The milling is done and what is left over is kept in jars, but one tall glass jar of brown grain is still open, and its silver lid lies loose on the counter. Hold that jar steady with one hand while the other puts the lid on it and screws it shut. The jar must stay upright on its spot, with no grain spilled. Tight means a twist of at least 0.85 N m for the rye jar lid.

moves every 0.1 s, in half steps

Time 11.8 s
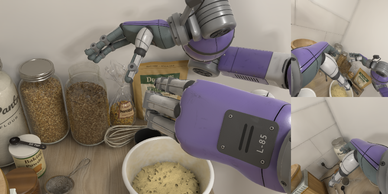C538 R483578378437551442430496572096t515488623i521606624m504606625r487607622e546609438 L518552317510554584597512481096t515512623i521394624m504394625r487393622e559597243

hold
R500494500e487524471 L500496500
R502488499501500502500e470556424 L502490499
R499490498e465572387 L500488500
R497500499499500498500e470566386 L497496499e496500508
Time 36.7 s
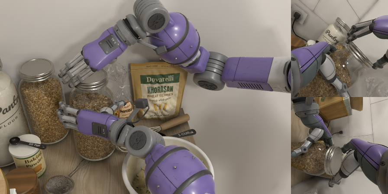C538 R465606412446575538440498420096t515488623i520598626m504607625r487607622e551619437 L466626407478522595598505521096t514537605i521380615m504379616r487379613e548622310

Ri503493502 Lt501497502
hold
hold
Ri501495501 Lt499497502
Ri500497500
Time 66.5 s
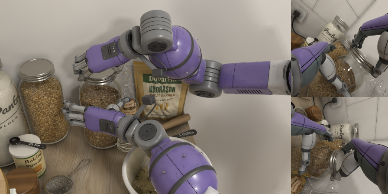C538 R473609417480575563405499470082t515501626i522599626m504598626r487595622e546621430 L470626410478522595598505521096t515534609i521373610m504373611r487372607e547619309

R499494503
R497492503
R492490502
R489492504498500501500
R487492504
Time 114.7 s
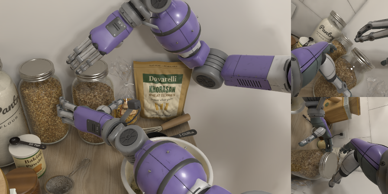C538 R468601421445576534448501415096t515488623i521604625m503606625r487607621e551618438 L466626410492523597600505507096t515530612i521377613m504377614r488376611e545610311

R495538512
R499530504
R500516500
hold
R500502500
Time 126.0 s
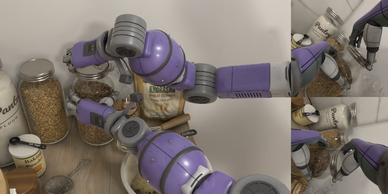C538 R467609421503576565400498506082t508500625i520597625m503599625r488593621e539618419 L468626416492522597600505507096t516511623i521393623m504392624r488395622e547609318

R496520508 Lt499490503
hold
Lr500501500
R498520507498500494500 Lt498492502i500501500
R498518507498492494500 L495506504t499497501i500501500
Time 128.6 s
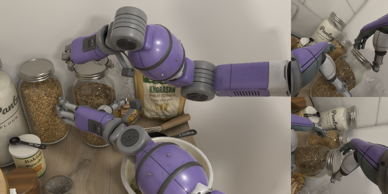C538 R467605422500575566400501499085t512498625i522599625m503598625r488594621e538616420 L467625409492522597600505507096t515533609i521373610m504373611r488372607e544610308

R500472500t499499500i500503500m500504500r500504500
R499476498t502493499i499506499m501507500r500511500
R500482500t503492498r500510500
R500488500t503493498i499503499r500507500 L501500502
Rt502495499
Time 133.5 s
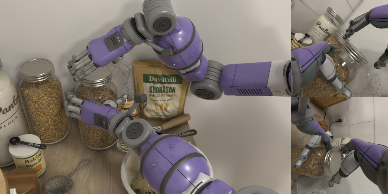C538 R470606417458576550424501435096t515488623i521606624m504606625r487607622e549623432 L470626416492522597600505507096t515527614i521380615m504378614r488377611e546612315

R501518502500480500500 Lt500502499i500499499m500500501
hold
hold
Li500499500
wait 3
Rt500507501i500493501m500497500r500497500
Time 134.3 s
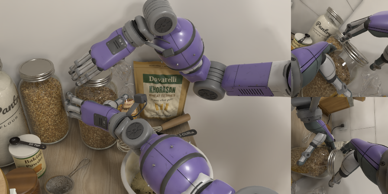C538 R470608417454576546430501429096t515488623i521605624m504606625r487607622e551625433 L470626415492522597600505507096t515529614i521378614m504378615r488377611e546612314

Rt500509501i500491501m500495500r500495500
Rt500508501i500492501
Rt500506500i500499500m500495500r500495500
Rt500505500m500495500r500495500
Rt500501500m500495500r500495500
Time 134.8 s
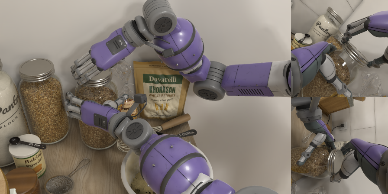C538 R470608417454576546430501429085t515499624i521600625m504599625r488598622e551625433 L470626415492522597600505507096t515529614i521378614m504378615r488377611e546612314

Rt500502500i500497501m500499500r500495500
Rt500510501i500492501m500498500r500496500
Rt500519501i500488502m500496500r500497500
Rt500524500i500486501m500494500
Ri500487502m500493500
Ri499486502r500499500
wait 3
R500502500
R498504501500502500500
R497504499500514500500
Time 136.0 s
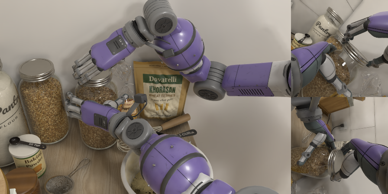C538 R470608417454576547429500430082t515501624i521598625m504598625r488592622e551625433 L470626415492522597600505507096t515529614i521378614m504378615r488377611e546612314

R497506499500526500500
R495506497500534500500
R495504497499538498500
R494504500501540497500
R494504500501544497500t505521500i499485502m501491501
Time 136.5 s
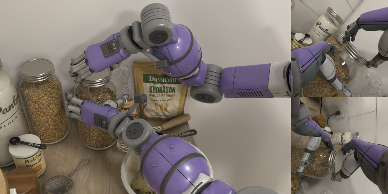C538 R470608417470576558411500454082t513502624i521599625m504600625r488592622e547624429 L470626415492522597600505507096t515529614i521378614m504378615r488377611e546612314

R496504499501546497500
R496504499501546497500
R497504499501544497500
R497504499501542497500
R496504499501538497500
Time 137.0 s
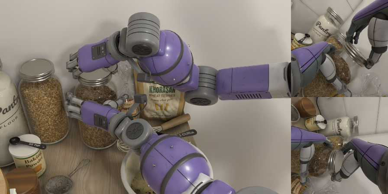C538 R470608417493576565401500489082t513502624i521599625m504599625r488592622e541621421 L470626415492522597600505507096t515529614i521378614m504378615r488377611e546612314

R496504499499532498500t506521500m500491501
R498504501499520498500
hold
hold
R500502500t504515500i499489501m500494500
R500498500t501504500i500497500m500498500
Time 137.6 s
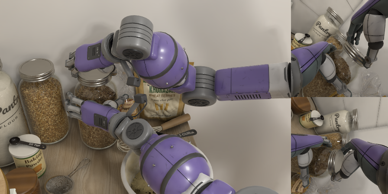C538 R470608417500576565400500500082t514501624i521599625m503599625r488592622e539619417 L470626415492522597600505507096t515529614i521378614m504378615r488377611e546612314

Rt500499500i500501500m500501500r500501500
Rt500499500i500502500m500501500r500502500
R502498499500492500500t500499500m500502500r500503500
R504500501500478500500t500498500i500502500m500502500r500503500
R505500503500456500500t500492499i500505499m500505500r500508500
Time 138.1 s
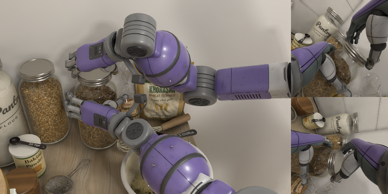C538 R470608417494576565401501489089t514498624i521603625m503602625r488596622e540620419 L470626415492522597600505507096t515529614i521378614m504378615r488377611e546612314

R508500504500438500500t501488498r500511500
R510500505500426500500t501491499i500502500r500509500
R511500507500418500500
R507500508500418500500e542516547
R505500509498428501500m501500500
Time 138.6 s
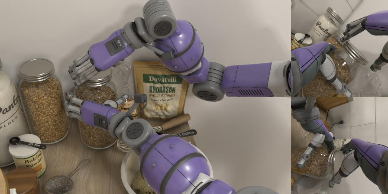C538 R470608417454575547429501430096t515488623i521606624m503606625r488607622e550625432 L470626415492523597600505507096t515529614i521378614m504378615r488377611e546612314

R504500505498446501500
R501500504500464500500
R501502502
R500502500499496498500
hold
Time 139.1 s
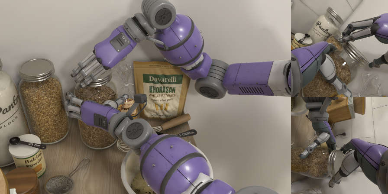C538 R470608418445576536446501416096t515488623i521606624m504606625r488607622e553625435 L470626415492522597600505507096t515529614i521378614m504378615r488377611e546612314

hold
R500500500500500500500
hold
Rt500505501i500495501m500494500r500495500 Lt500495503i500506504m500506504r500505504
R499500503 L498498501
Rt500505501i500495501m500494500r500496500 L497498503i500505504m500506504r500505504
R499500503t500507500i500494500m500494500r500496500 Li500505503m500505503r500506504
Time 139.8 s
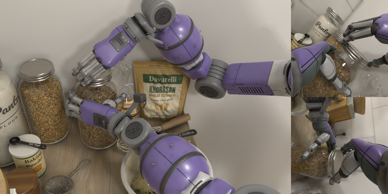C538 R470608418445576535446501416092t515493624i521600625m504600625r488601622e553625435 L469626416492522597600505507096t515524616i521384618m504384620r488383616e546611315

R499502503t500506500m500494500r500496500 Lt500499501i500505503m500505503r500506504
Rt500505500i500501500m500499500r500496500 Lt500498501i500506503m500505503r500506503
R501504502t500503500i500502500r500496500 Lt500496502i500504503m500505503r500506503
R503510501t501517502i500487502m500494501r500494500 Lt500496503i500499500m500500499r500506503
R503514501t502534499i499476502m500487501 Lt500496502m500499499
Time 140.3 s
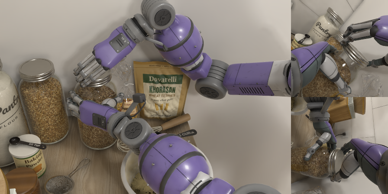C538 R470609418445575535446500416083t514501625i521599625m504599625r488593622e553625435 L469626415491523597600505508096t515520619i521387621m504388622r488391621e546611315

R501516502500502500500t503547493i499469501m500482500 Lt500495502i500500499r499500500
R501518502499510498500t505546493 Lt500493503
R499518503499520498500 Lt500496503
R497518503501530497500t508544493 Lt500497502
R496516501501536496500m500481499 Lt500494501i500505502m500504501r500503501
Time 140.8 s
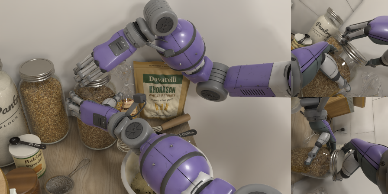C538 R470610417450575543434499425081t509504625i520599625m504600625r488592622e553627434 L469626415492522597600505507096t515515622i521386619m504386621r487388620e546611315

R496516501501542496500 Lt501476504i499515505m500509502r501506502
R496516501501544496500t512543493i500469500 Lt501460502i499524506m500515502r501509502
R496514501503544495500 Lt502456501i499526506m500515502r501510503
R496514501503544495500t515543493
R498514501501544496500
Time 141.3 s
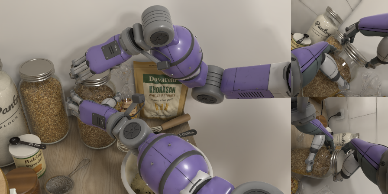C538 R470610417467576556413499451081t508503624i521599625m504600624r488592622e549626429 L469626416494522597600505505096t515512622i522389621m504388622r488390620e546610315

R499512498501540496500t516544493i499470501m499481500
R498512501503532495500 Li498524505r500510503
R498512501503522495500t518545493
hold
hold
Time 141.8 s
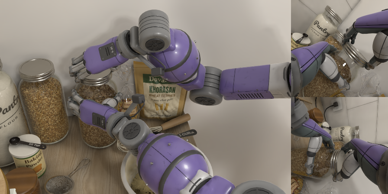C538 R470610418475576561407499463081t508502624i521598625m504600624r488592622e546625426 L470626416495522597600505504096t514512623i522390621m504388622r487390621e546610315

R497498497501500496500t515535497i498478501m499486500 L499502496t502468503i498517505m500510502r500508502
R497486497501494496500t505512501i499493501m499495500 L499502490t501489502i499506502m500503501r500502501
R497482499t499500500i500501500m500501500r500501500 L498500480t500501500i500500499m500499500r500499500
R498478501500504500500t496499500i499502500m500502500r500502500 L494498468t499502499i500499499m500499499r500499499
R501468497t496499500i499502500m500502500r500503500 L494492456t498502498i500498498m500498498r500498498e489498451
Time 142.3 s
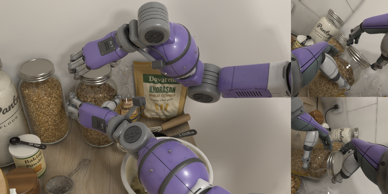C538 R470606418474576560409501459087t509498624i521600625m505601624r488593622e545623426 L469625411493523597600505507096t515513622i522389620m504387622r487389620e545611310

R501466496t498500500i500503500m500503500r500503500 L498486453t499507496i500494497m500495497r500494496e487490445
R497464499t502494500i500504500m500505500r500509500 L498484453t500510495i500492495m500493495r500490493
R498466501t504490499i500505499m500505501r500511500 L499482458t502515492i499487491m500488491r500491493
R500476500t505491499r500509500 L502484468t502515490i499487490m500488491r500490492
R500484500t504495499 L503486476t500510492i499492494m500492494r500491493
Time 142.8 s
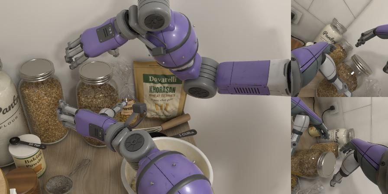C538 R470598417475576560408501460096t512489623i521606624m504607625r488606622e541617425 L469621401492522597600505508096t516532612i522373609m504373611r487376610e542609298

R500492500t503498500m500499500r500502500 L500494487t499505495r500493495
Rt502499500 Lr500497497
Lt500501499
hold
Rt501500500i500498501
Rt518509502i501505498m500503500
Rt548539497i502520490m500516497r499507497
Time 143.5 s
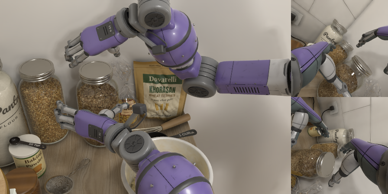C538 R470598417475576560408501460096t519490624i521606624m504607625r488607622e541616425 L469621400492522597600505507096t515534608i521372609m504371610r487371606e542608296

Rt558568479i504528483m500529491r498515494
Rt536587460i504529477m500537482r496529483
Rt495580454i503519483m500525486r496530479
Rt478551468i502509491m500514489
Rt485519488i501502498m500508492r499505496
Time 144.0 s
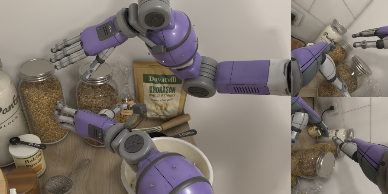C538 R470598417475576560408501460033t565597578i526643598m504648608r483643600e541616425 L469621400492522597600505507096t515534608i521372609m504371610r487371606e542608296

Rt494504499i501495505m500497503r500496503
Rt496493510i502489511m500449522r501469519
Rt488486516i503483514m501400502r505419512
Rt479480516i502480514m501403458r507403470
Rt479485509i500479512m500445442r505433443
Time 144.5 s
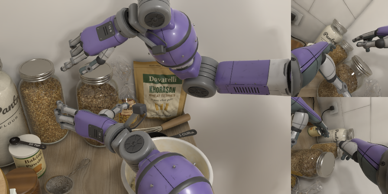C538 R470598417475576560408501460000t547588591i529625614m505553606r488559611e541616425 L469621400492522597600505507096t515534608i521372609m504371610r487371606e542608296

Rm500487459r502477451
Rt494496501i499492504
Rt498497502i500497501m500500494r500500494
R502500499501500502500t500498501r500501495 L499500498
R510506499497502509500t500499500m500501499 L498494486
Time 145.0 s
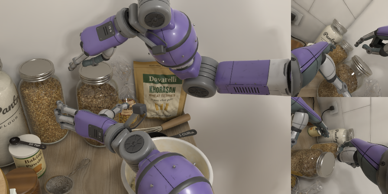C538 R470598417474576560408500460000t533579595i529610621m505540565r490537561e541617425 L469621399492522597600505507096t515534608i521372609m504371610r487371606e542608296

R520514498493506519500 L497490470
R532520496488510529500 L496486459
R540526494486514536500e550574512 L494484456
R544528494485514540500e559580509 L494484454
R544528494486514542500 L494486454
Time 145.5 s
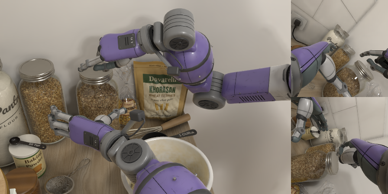C538 R478603416459573555409472470000t533578595i529610621m505541564r490538558e551632428 L468617390492522597600505508096t515534608i521372609m504371610r487371606e542605287

R544528494486514542500 L495486458
R546530494485514540500 L495486464
R546536494485516538500 L497492478
R546540494485518538500
R548548493482518535500
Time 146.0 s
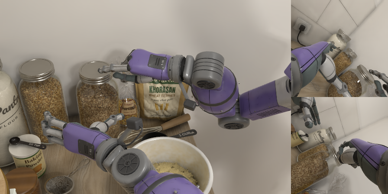C538 R489611414442562552423438488000t533578595i529610621m505541564r490538558e572651426 L467615382492522597600505507096t515534608i521372609m504371610r487371606e542602280

R550556493480520529500
R546564494477520520500
R541570496477520507500
R529572497477518493500
R523576499475516481500
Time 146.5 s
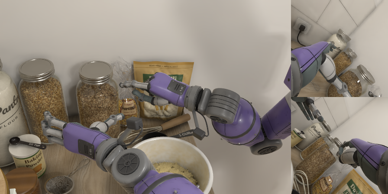C538 R500627413442565550432428514000t533578595i529610621m505541564r490538558e593664414 L467615382492523597600505507096t515534608i521372609m504371610r487371606e542602280

R516576499476512472500
R515576500475512468500e500506473
R511568501478510469500
R509556501481508474500
R506544500485506480500
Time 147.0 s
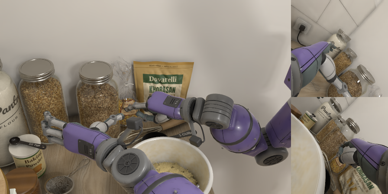C538 R505646413466585539419452534000t533578595i529610621m505541564r490538558e594666406 L467615382492522597600505507096t515534608i521372609m504371610r487371606e542602280

R503528501489506487500
R494516502494504494500
R485506505
R480500504
R478498505
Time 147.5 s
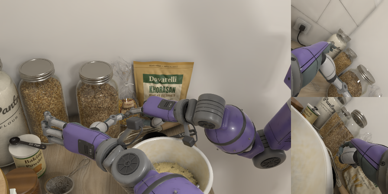C538 R503650413472589535417459538000t533578595i529610621m505541564r490538558e591666404 L467615382492523597600505507096t515534608i521372609m504371610r487371606e542602280

R480500504
R480500504
R480500504
R478500505
R475502506i501505499
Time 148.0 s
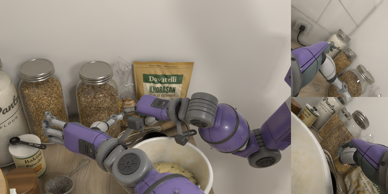C538 R498650414471589536417458538000t533578595i527602623m505541564r490538558e588665404 L467614382492522597600505507096t515534608i521372609m504371610r487371606e542602280

R473504507499500498500i502506498
R473504507i502507498
R475504506i503511497
R482504504i504514496
Ri504516496
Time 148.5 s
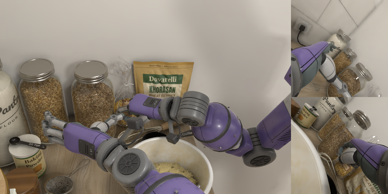C538 R494650415472589536417459538000t533578595i527597625m505541564r490538558e584664404 L467615382492522597600505507096t515534608i521372609m504371610r487371606e542602280

R502500499i504517495
R512500498i504518495
R512500498i503517494
Ri503517493
Ri502515493
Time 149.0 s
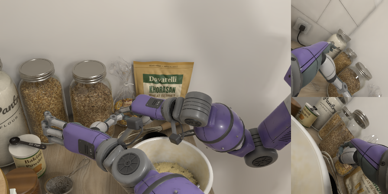C538 R496650415472589535417459538000t533578595i530609622m505541564r490538558e586664404 L467615382492522597600505507096t515534608i521372609m504371610r487371606e542602280

Ri502515492
Ri501514492
Ri501513492
Ri501509495
Ri501509495
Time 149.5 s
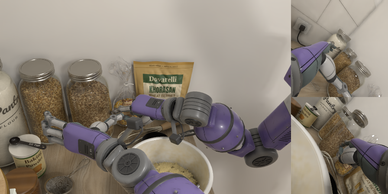C538 R496650415472589535417459538000t533578595i530616618m505541564r490538558e586664404 L467615382492522597600505507096t515534608i521372609m504371610r487371606e542602280

hold
Ri501507496
Ri500506497
Ri500505497
Ri500506497
Ri501505498
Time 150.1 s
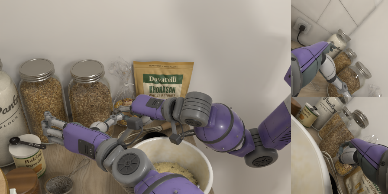C538 R496650415472589535417459538000t533578595i529613620m505541564r490538558e586664404 L467615382492522597600505507096t515534608i521372609m504371610r487371606e542602280

Ri501505498
Ri501505498
R492498500i501504499
R484500503i501504499
R480500504i502504499
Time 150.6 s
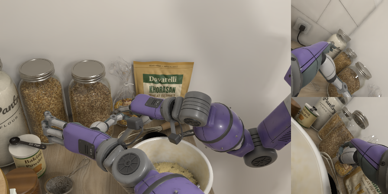C538 R495650415472589536417459538000t533578595i528609622m505541564r490538558e585664404 L467615382492522597600505507096t515534608i521372609m504371610r487371606e542602280

R478502505i502506497
R478504505i503507497
R480506504i504510496
R485504505i504509496
R490502503
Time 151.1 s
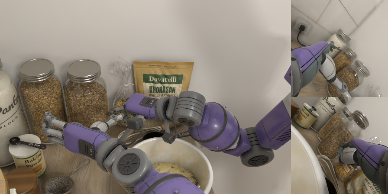C538 R491650416471589536417458538000t533578595i528606623m505541564r490538558e582663404 L467615382492522597600505507096t515534608i521372609m504371610r487371606e542602280

Ri503509496
Ri503511495
Ri503511495
Ri502511495
Ri502510496
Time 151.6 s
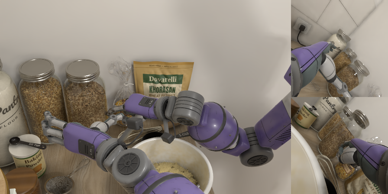C538 R491650416472589535417459538000t533578595i530609621m505541564r490538558e582663404 L467615382492522597600505507096t515534608i521372609m504371610r487371606e542602280

R502498499
R518496496i501510496
R533486492i501509496e516504505
R544468488i500502499
R542448487i498494503
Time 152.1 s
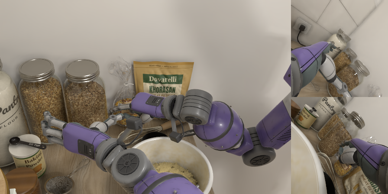C538 R497647414472589535417459538000t533578595i531618618m505541564r490538558e584664405 L467615382492522597600505507096t515534608i521372609m504371610r487371606e542602280

R530432488503498503500i498492504
R514426491509494508500
R501430496517490514500
R495436497523486520500i500499500
R489448499526484523500
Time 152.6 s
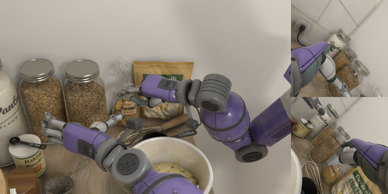C538 R500629413461582542420448528000t533578595i529610621m505541564r490538558e579661407 L467615382492522597600505507096t515534608i521372609m504371610r487371606e542602280

R488454502527484525500
R484460503526484523500e523494547
R486466502524486522500e525492547
R488472502521488519500e523494539
R492482500515490514500
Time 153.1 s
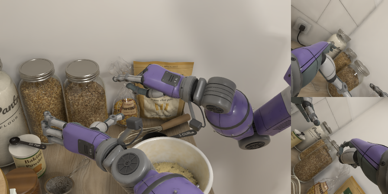C538 R496619413441562552430429504000t533578595i529610621m505541564r490538558e584660418 L467615382492522597600505507096t515534608i521372609m504371610r487371606e542602280

hold
hold
hold
Rt500499501
Rt499488513i498499501m500498508r500499503
Rt495460529i495498502m500504532r500496520
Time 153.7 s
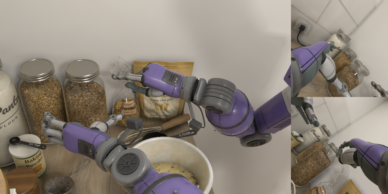C538 R495618413438558552432427500000t533572603i528610622m505539570r490536561e585660419 L467615382492522597600505507096t515534608i521372609m504371610r487371606e542602280

Rt489432529i493496502m499531554r499520554
Rt487432516i494496502m499564549r498555559
R500498500t487447500m499560526r498571537
Rt492471496r499545510
Rm500513499r500519498
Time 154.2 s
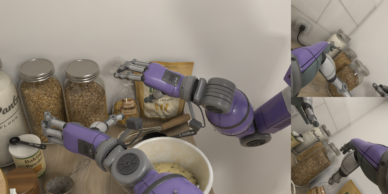C538 R495617413438558552432427500096t516490624i521606624m504604625r488600623e585659419 L467615382492522597600505507096t515534608i521372609m504371610r487371606e542602280

Rt498495499m500504500r500508498
hold
hold
hold
hold
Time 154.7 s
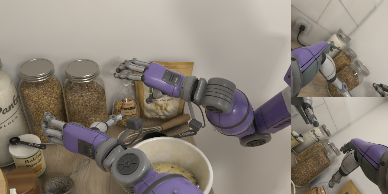C538 R495617413438558552432427500096t515487623i521606624m504606625r488606621e585659419 L467615382492522597600505507096t515534608i521372609m504371610r487371606e542602280

hold
hold
hold
hold
hold
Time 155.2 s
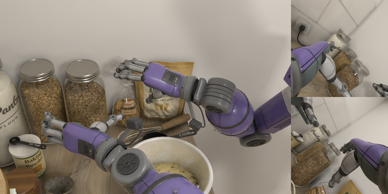C538 R495617413438558552432427500096t515488623i521606624m504606625r488606621e585659419 L467615382492522597600505507096t515534608i521372609m504371610r487371606e542602280

done
